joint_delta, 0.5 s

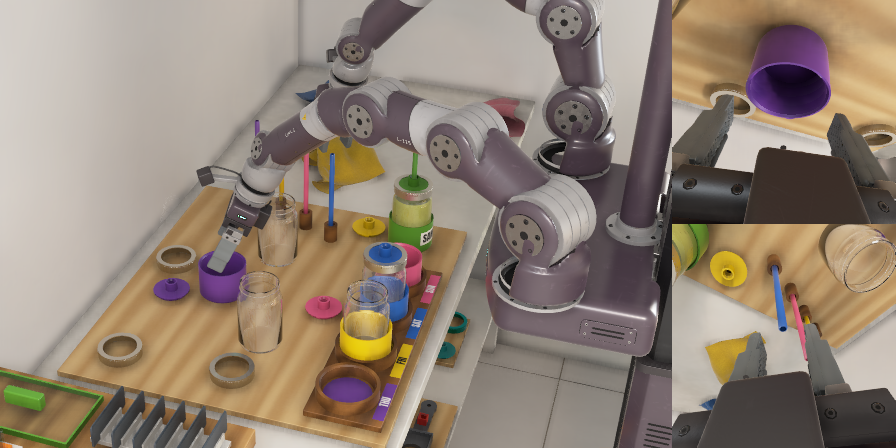R joints 4 13 41 85 -14 30 -128, 497 -248 232, 20 -13 -97, 70 72 5, 40. L joints -26 65 17 50 -29 31 -119, 635 -25 105, 42 8 -91, -21 98 -1, 94. Torso joints 743. Base. Camera -24 1515 1211, 24 -81 -53, -96 -29 2

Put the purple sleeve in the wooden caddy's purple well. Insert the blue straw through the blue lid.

R494508498490455506494500 L500498501502499498501500 B500500500
